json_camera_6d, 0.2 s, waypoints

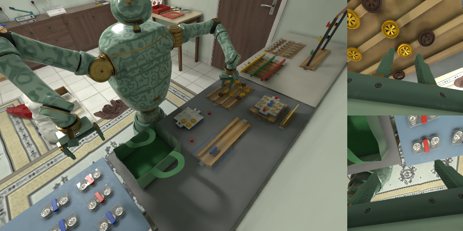R -337 122 632, 6 68 73, -73 53 -44, 110. L 363 -194 1108, 5 68 73, -100 1 6, 41. Base. Camera 741, -6 -68 -73
{"right": {"position": [-0.337, 0.122, 0.632], "rotation": [0.683, 0.506, -0.527, -0.728, 0.528, -0.437], "gripper": 0.110}, "left": {"position": [0.363, -0.194, 1.108], "rotation": [-0.031, 0.729, -0.684, -0.998, 0.013, 0.059], "gripper": 0.041}, "base": [0.000, 0.000, 0.000]}

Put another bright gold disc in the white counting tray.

{"right": {"position": [-0.337, 0.123, 0.632], "rotation": [0.683, 0.506, -0.527, -0.728, 0.528, -0.437], "gripper": 0.110}, "left": {"position": [0.364, -0.189, 1.113], "rotation": [-0.031, 0.729, -0.684, -0.998, 0.013, 0.060], "gripper": 0.041}, "base": [0.000, 0.000, 0.000]}
